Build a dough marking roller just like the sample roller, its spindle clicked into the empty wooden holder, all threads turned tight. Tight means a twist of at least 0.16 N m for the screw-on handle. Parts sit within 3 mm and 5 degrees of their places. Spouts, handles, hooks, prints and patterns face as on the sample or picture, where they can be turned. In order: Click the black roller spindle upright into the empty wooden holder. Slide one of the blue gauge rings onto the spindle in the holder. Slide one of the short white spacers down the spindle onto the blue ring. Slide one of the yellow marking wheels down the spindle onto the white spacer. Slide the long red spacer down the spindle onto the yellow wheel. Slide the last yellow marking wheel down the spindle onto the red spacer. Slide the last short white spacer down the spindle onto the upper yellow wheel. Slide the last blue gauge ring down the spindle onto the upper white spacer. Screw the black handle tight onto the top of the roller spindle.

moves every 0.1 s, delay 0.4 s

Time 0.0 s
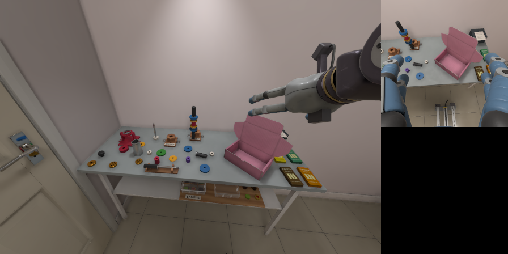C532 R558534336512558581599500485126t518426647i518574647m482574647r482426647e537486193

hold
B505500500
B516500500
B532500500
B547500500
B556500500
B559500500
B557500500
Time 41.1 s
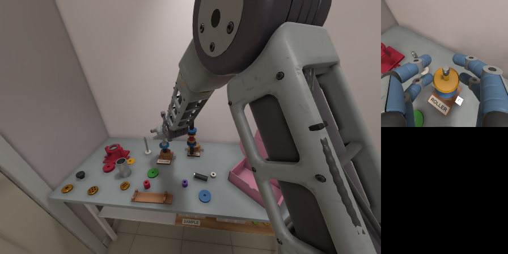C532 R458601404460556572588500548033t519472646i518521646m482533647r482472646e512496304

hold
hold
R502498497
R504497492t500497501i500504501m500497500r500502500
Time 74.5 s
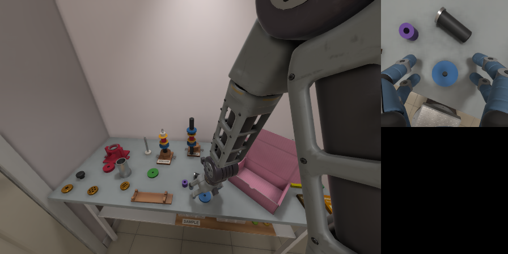C532 R511633343488593534595500532090t519447647i518553647m482553647r482448646e528485294

R500506500t500507500i500495500m500495500r500506500
R501510500t500510500i500491500m500491500r500509500
R501512500t500510500i500489500m500489500r500511500
R500510500i500488500m500488500r500512500
R500507500t500504500i500488500m500488500r500512500
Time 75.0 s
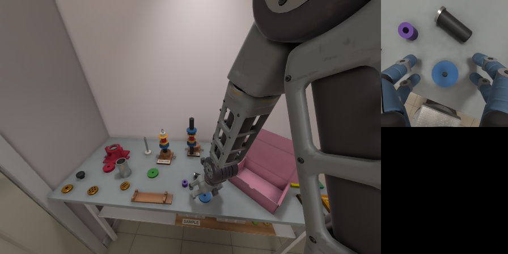C532 R511634343488593534595500532085t519451647i518551646m482551647r482449646e527486295

Rt500503500i500488500m500488500r500512500
Rt500506500i500488500m500488500r500512500
Rt500509500i500488500m500488500r500512500
Rt500511500i500495500m500501500r500499500
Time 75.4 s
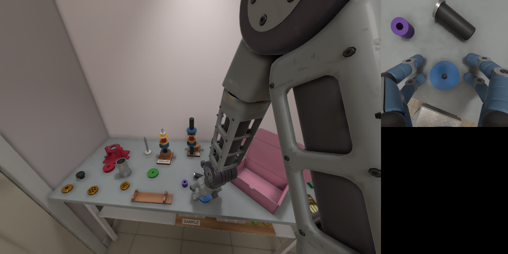C532 R511638343488593534595500532063t519460647i518539647m482538647r482462646e526488300

Rt500511500i500495500
Rt500500499i500498499m500494498r500506498
Rt500501499i500493498m500488498r500512498
Ri500493498r500512498
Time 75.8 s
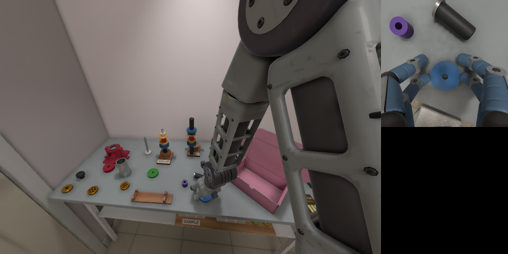C532 R511638343489593534595500532041t519469647i518526647m482534647r482467647e526488300

R499496500
R499491501
R495483505i500499500
R491477510501499501500
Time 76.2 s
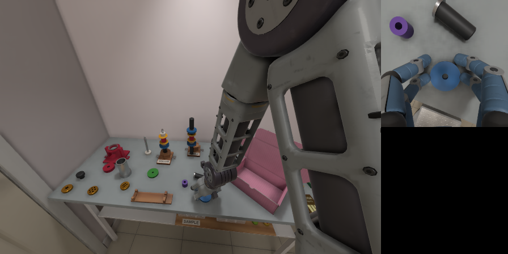C532 R511638343488593534595500532032t519472646i518521645m482534647r482467647e526488300

R483470518502497501500
R478467524502497501500
R473465529502497501500
R471465531502496501500
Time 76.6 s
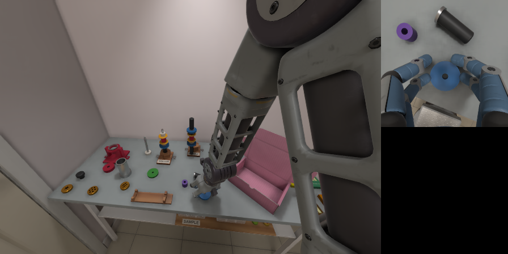C532 R509632345488593534595500533029t519473646i518518645m482534647r482467647e527485294

R469465532502496501500
R470465532501496501500
R470465532501497501500
R470466532501497501500
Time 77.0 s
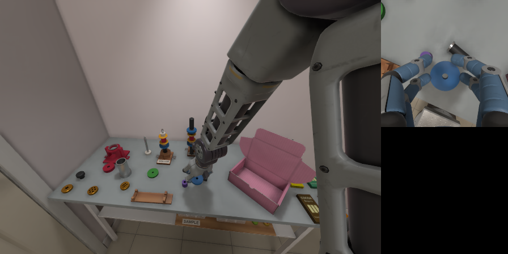C532 R499618356485592536593500537029t519473646i518518645m482534647r482467647e528481286

R470466532501497500500
R470466533501497500500
R470466533
R470467532500498501500
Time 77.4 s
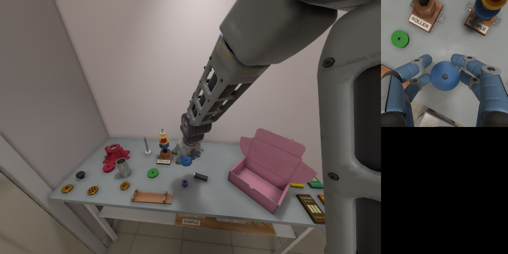C532 R487603370483591537591501542029t519473646i518518645m482534647r482467647e526481285

R470472531500497500500
R472480530499497499500
R475490527497498499500
R479496523497499499500
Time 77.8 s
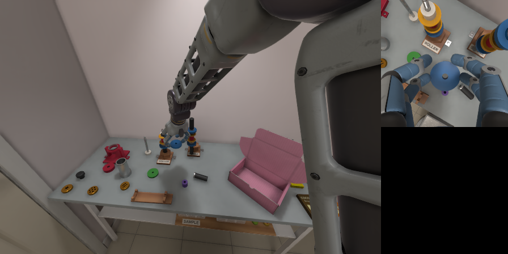C532 R475589383481591537589500545029t519473646i518518645m482534647r482467647e523483288

R485500516498500499500
R491501510498500499500
R496501505
hold
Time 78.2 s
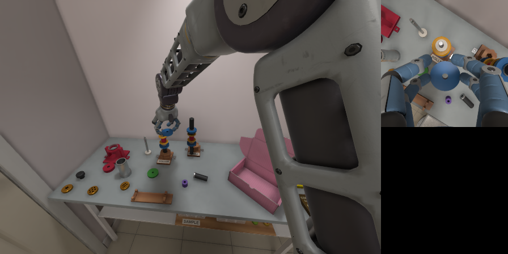C532 R464584394482593533588501547029t519473646i518518645m482534647r482467647e517489297

hold
hold
hold
hold
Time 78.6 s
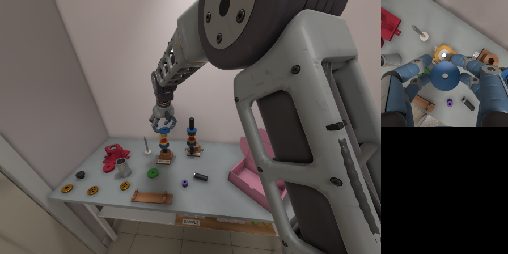C532 R462584397483593531588501547029t519473646i518518645m482534647r482467647e515492300

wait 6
R498500503
R496500507
R492500513
R490500517501500500500
R490502516
R492503513
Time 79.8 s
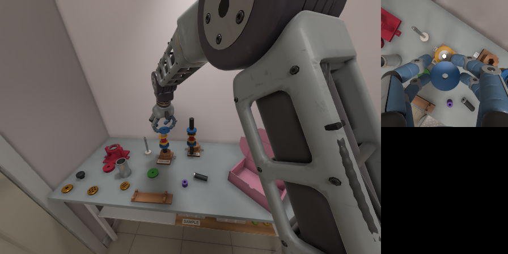C532 R461584398483593531588501547029t519473646i518518645m482534647r482467647e514492301

R496505508
R499507503
R500509500
R500511500
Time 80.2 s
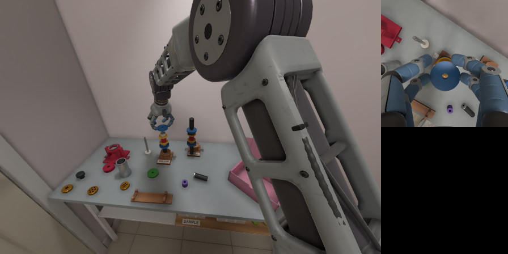C532 R458584404483593532588500547029t519473646i518518645m482534647r482467647e511497306

R500512500
R500512500
R500510500
R500507500
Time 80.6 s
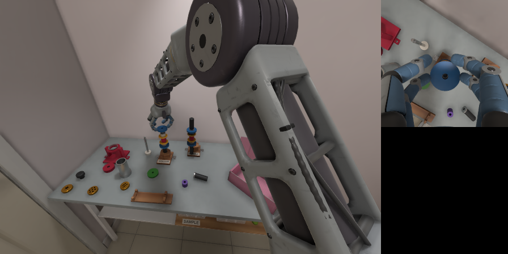C532 R457588405483593532588500547029t519473646i518518645m482534647r482467647e510498307

hold
hold
hold
R502499496t500499500i500502500m500491498r500509498
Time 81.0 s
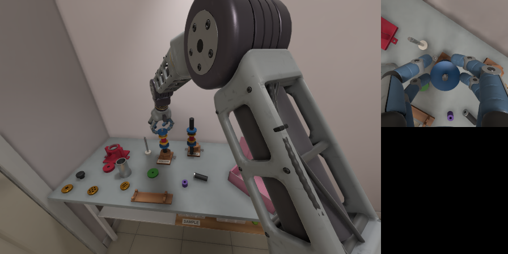C532 R457592405483593532588500547029t519473646i518518645m482534647r482467647e510499308

R505498492t500493501i500511502m500498500r500502500
R508496485500498499500t500487501i500520502m500505500r500494500
R512496481501497499500t500486501i500522502m500510501r500489501
R514496479501492497500t500491500m500510500r500489500
R515499480501487495500i500508500m500506500
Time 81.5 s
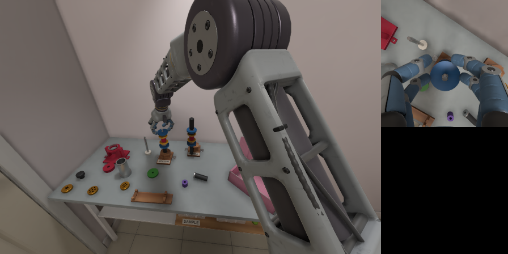C532 R458592404483593532588500547030t519473646i518519645m482533646r482468646e511498307

R514504484502480493500
R514508488502476491500r500499500
R513510491502473490500
R512510492502472490500
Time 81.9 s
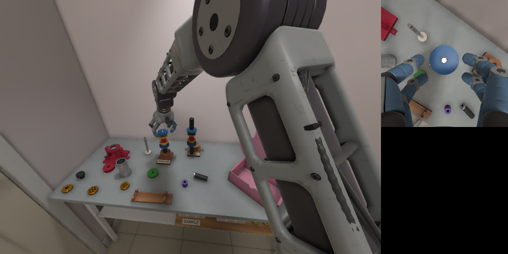C532 R463591397483593532584497554066t519459647i518540647m482541647r482459647e514492301

R513510492502472490500
R513510492502472490500
R513510492502471491500
R513509492502471491500
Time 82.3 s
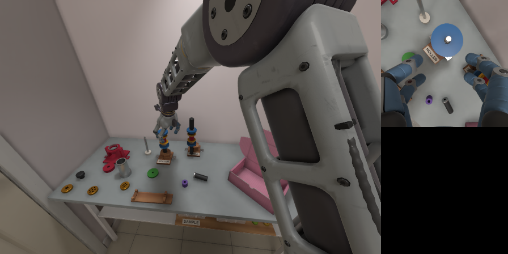C532 R468594391484594529559486579068t519458647i518542647m482542647r482458647e516491299

R513510492502471491500
R512510492501471491500
R513510492501471492500
R513510492501471492500
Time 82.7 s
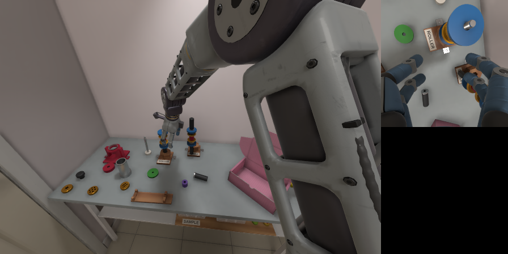C532 R473598388486596526520477595068t519458647i518542647m482542647r482457647e518490299

R513510491501471492500
R512510491501471493500
R513510492501471493500
R513511492501471493500
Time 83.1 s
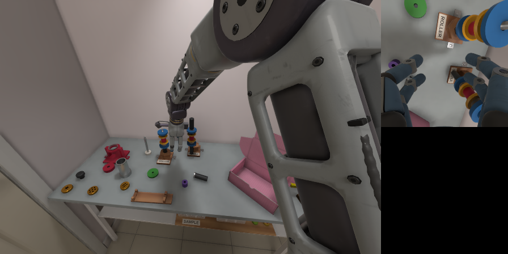C532 R479602385488597523477475594068t519458647i518542647m482542647r482457647e519490299

R513511492500471493500
R513510491500470494500
R513510492500470494500
R513510492500470494500
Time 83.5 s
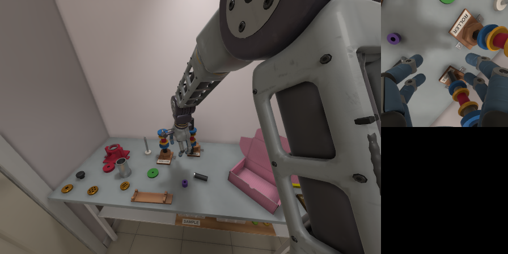C532 R483606381489597520443477579068t519458647i518542647m482542647r482457647e520489299

R513510492500471494500
R513510491500471495500
R513510491500470495500
R513510492500470495500
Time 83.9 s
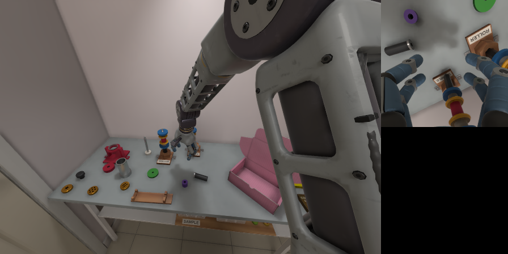C532 R489611377491598516411485544068t519458647i518542647m482542647r482457647e522490300

R513511492499470495500
R513511492499470496500
R513510492499470496500
R513510491499470496500
